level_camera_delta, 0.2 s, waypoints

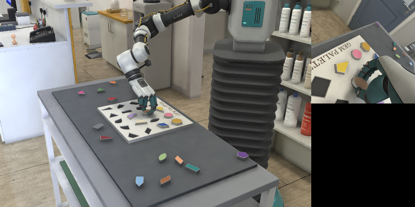R -35 585 1237, 0 100 0, 69 0 -72, 21, tips 15 29 124, 24 65 125, 6 66 125, -10 43 56, -22 42 51. Base. Camera 1426, 0 41 91, 100 0 0

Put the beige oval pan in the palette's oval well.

R500502500500500500485t501511497i499494499m500494498r500499500l501499501 B500500500
